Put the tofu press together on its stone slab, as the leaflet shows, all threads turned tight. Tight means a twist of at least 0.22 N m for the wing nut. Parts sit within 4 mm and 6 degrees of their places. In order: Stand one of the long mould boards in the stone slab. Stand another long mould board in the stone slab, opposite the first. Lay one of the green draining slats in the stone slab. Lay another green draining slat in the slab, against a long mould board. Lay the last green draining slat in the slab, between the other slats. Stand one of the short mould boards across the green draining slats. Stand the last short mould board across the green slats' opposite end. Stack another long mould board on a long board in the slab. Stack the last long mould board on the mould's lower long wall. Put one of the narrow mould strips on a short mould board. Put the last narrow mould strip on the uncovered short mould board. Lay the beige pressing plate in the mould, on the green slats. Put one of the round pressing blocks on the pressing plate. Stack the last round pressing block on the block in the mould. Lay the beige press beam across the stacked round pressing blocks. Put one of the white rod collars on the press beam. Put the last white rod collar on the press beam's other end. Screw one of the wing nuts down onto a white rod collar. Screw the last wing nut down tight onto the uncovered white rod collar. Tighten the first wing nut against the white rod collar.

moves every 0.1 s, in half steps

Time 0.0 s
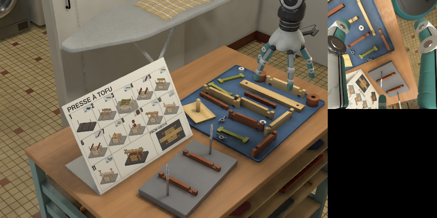C536 R591699570500600500446500416158t500410647i585472647m553573647r447573647l415472647e665577532

R504498500
Ri502499499l498499499
Ri510497495l490497495
Ri519494489l481494489
Ri518494489l482494489
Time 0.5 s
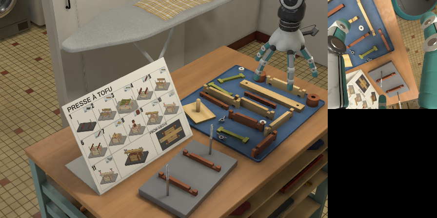C536 R591699570500600500446500416158t500410647i594469642m553573647r447573647l406469642e665577532

Ri516495489l484495489
Ri512496491l488496491
hold
hold
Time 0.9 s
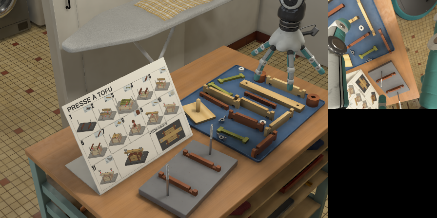C536 R591699570500600500446500416158t500410647i613463629m553573647r447573647l387463629e665577532

R502500502500502500500
R500504510500516500500t500504500m498497500r502497500
R493512518500532500500t500507500m496494500r504494500
R487520528500550502500t500510500m494492500r506492500
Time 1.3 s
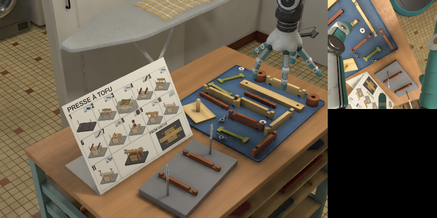C536 R589701573500600500432500426152t500416647i613463629m550568647r450568647l387463629e663578533

R485526538500566502500t500510500m494492500r506492500
R483530543500576500500t500509500m494492500r506492500
R481532543500580500500t500507500m494491500r506491500
R478534545500582500500t500505500m494491500r506491500
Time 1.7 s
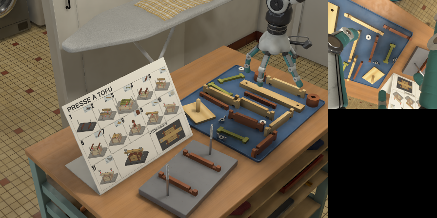C536 R584708582500600500403500477128t500427647i613463629m542558647r458558647l387463629e655583539

R480532545500582500500t500505500m494491500r506491500
R480532545500582502500t500506500m493491500r507491500
R478532545502584502500t500507500m493491500r507491500
R478534545502584500500t500508500m493491500r507491500
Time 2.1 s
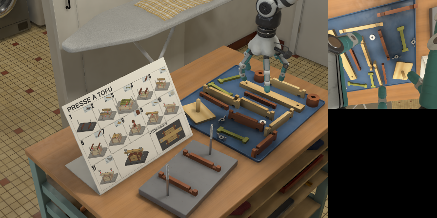C536 R579716592500600500408500540105t500434647i613463629m534547647r466547647l387463629e647589547

R480534545500582500500t500508500m493491500r507491500
R480532545500582502500t500508500m493491500r507491500
R479532543502582502500t500508500m493491500r507491500
R479532543502582500500t500509500m493490500r507490500
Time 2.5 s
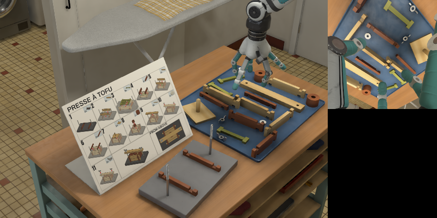C536 R574723602500600500450500587081t500445647i613463629m526537647r474537647l387463629e641598554

R478532545500582500500t500510500m493490500r507490500
R478534545500584502500t500510500m493490500r507490500
R479534543502584502500t500511500m493490500r507490500
R481532543502580500500t500511499m493490499r507490499
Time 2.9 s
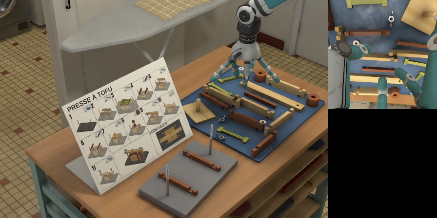C536 R568731612500600500512500599053t500458647i613463629m518525647r482525647l387463629e635608561

R481530541500576500500t500511499m493490499r507490499
R483526535500568502500t500511500m496495500r504495500
R487520530502556502500t500511500m497496500r503496500
R491514522502542500500t500511500
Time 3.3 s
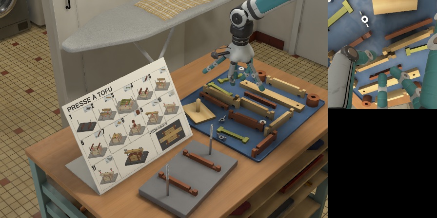C536 R564737620500600500557500582032t500471647i613463629m513518647r487518647l387463629e631617566

R495510516500530500500t500509500
R498506508500516502500t500505497i499501501m496494497r504494497l501500501
Rt500501500i500501500m500499500r500499500l500501500
Rt500502500i500500499l500501500
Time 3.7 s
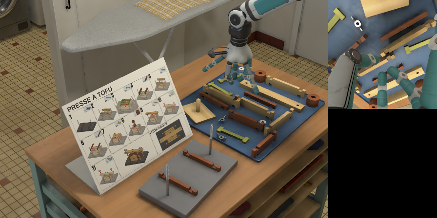C536 R563738622500600500565501576023t500478646i612464630m511515646r489515646l388464630e631620567

R504496500t500506498i499500501m498497498r502497498l501500501
Rt500499501i501499499m501501501r500501501l498499498
R502498500t500499500m500501500r500501500
R502498500t500504498i498501502m497497498r503497498l500500499
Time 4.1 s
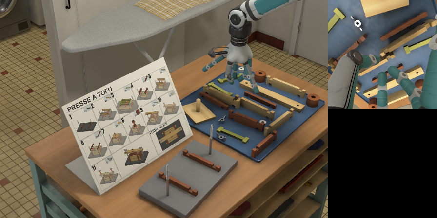C536 R563738622500600500565500576023t500479646i613463629m511515646r489515646l388464630e631620567

R504496500t500500501i500500499m501501501r499501501l499500499
Rt500501500i499500500m499499500r500499500
Rt500504498i496501503m497496498r502496498l500500499
Rt500499501i501500499m501502501r499502501l496499496
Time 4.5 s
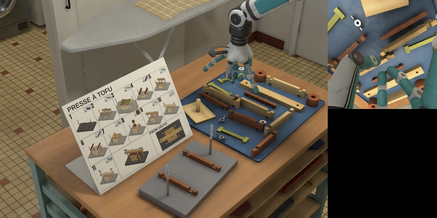C536 R564738622500600500565500576015t500483644i610464631m509512645r491512645l391465633e631620567

Ri501500500m502503501r498503501l496499496
Rl496499496 B503500499
Rt500499501i501499499l496498496 B512499496
B522498493
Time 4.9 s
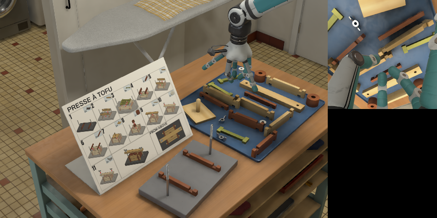C536 R562737624499600500566500575023t500480647i612463630m511516646r488516646l390464632e629620569

B530497491
Ri501500499 B532497491
B529497492
B520498494
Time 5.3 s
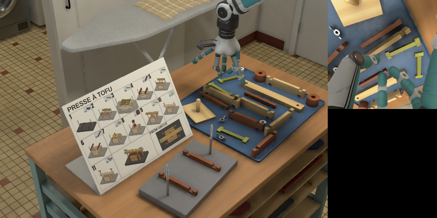C536 R554739637500600500568500574024t500480647i613463629m512516646r488516646l389464630e621620579

B509499497
hold
hold
hold
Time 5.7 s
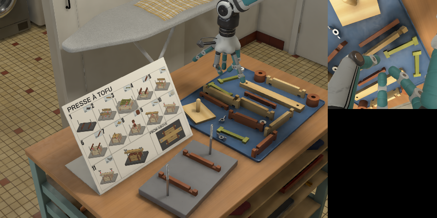C536 R555737637499600500568501574024t500480647i613463629m512516646r488516646l389464630e620619581

hold
hold
hold
hold
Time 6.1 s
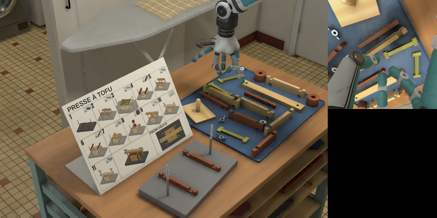C536 R554738638500600500568500574024t500480647i613463629m512516646r488516646l389464630e619620581

R502520496
R502548494
R502570496
R502576498
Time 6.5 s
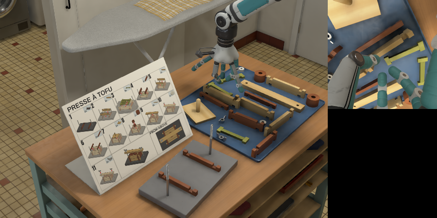C536 R554750637500600500568500574024t500480647i613463629m512516646r488516646l389464630e617626582

R502566498
R502548500
R504524500
hold
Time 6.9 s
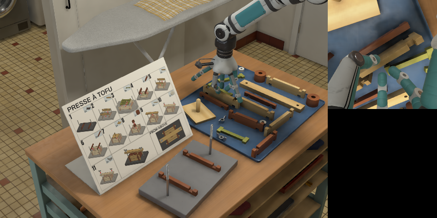C536 R554759637500600500568500574024t500480647i613463629m512516646r488516646l389464630e615633584

hold
hold
R502512500500500498500
R502524500
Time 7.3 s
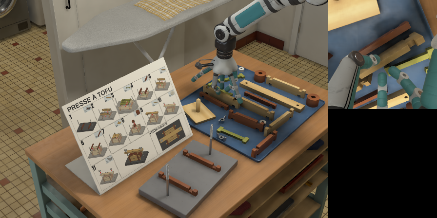C536 R554761637501600500568500574024t500480647i613463629m512516646r488516646l389464630e615634584

R502524498
R504518498
R504508500
hold
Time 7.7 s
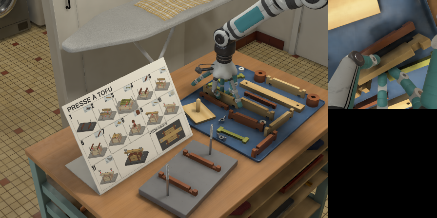C536 R554765637501600500568500574024t500480647i613463629m512516646r488516646l389464630e614637585

R502498500
hold
Rt500502500m499499500r501499500l499500499
Rt500506500m497496500r503496500
hold
Rt500506500m497496500r503496500
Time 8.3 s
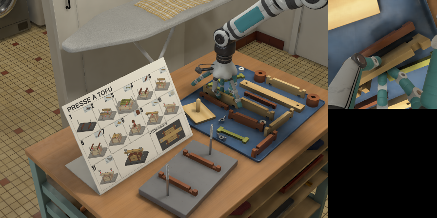C536 R554765637501600500568500574016t500485647i613463629m510514647r490514647l390464631e614637585

Rt500502500
Rt500507496i498501502m496495497r504495497
Rt500515490i496502504m493489492r508489492l501500501
Rt500518488i494502505m491487490r509487490l505501504
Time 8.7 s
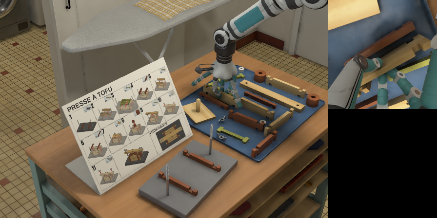C536 R554765637501600500568500574010t500488646i611464630m507511646r493511646l390464632e614637585

R502494500t500516490i494502505m493488492r507488492l507502506
R502474500t500517489i494502505m492487491r508487491l507502506
R502450496t500518488i494502505m492486490r508486490l506502505
R503424482500494500500i494502504
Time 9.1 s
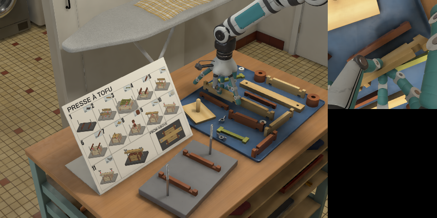C536 R554759637500600500568500574009t500488645i604466636m507511645r493511645l397466638e615633584

R503408462500486500500i494502504
R502414430500474500500t500519487i493502504
R503432400500462500500i493502504m492485490r508486490
R504452384500456498500i493502504
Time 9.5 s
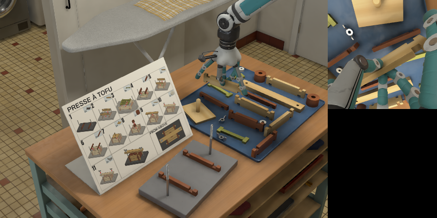C536 R554742622500600501552500585008t500489645i596469641m507511645r493511645l401467640e618614574

R502464380498454498500i493502504r508485490
R496470378498452500500
R492470378498452500500
R484470379498452500500
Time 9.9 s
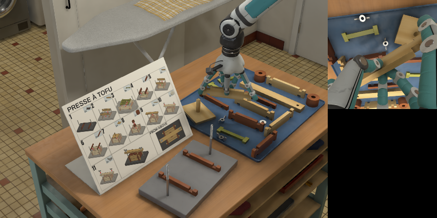C536 R553735595500600501519499598008t500488645i590471645m507511645r493511645l401467640e619602560

R476468381498452500500
R468468383500452500500
R462470385500452500500
R462470385498452500500
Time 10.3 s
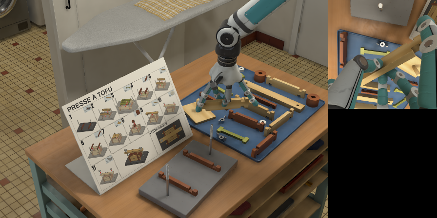C536 R546728569500600501481499598008t500488645i590471645m507511645r493511645l401467640e619597546

R462468387498452500500
R462468387498452500500m493485490r507485490
R460468385498452500500
R462472385498452500500
